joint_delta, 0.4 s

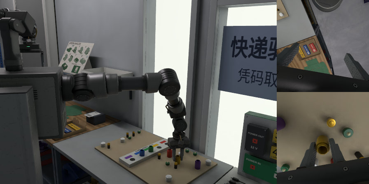R joints 44 98 -100 82 -35 13 80, 165 -751 43, 0 0 -100, 0 100 0, 32. L joints 159 -5 -137 93 -28 66 -164, 456 28 540, 0 0 -100, 0 100 0, 110. Torso joints 808. Base. Camera -973 -303 737, 95 -19 -25, -19 -98 0

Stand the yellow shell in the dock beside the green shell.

R504516519515477497495492 L500501500501500499500500 B500500500
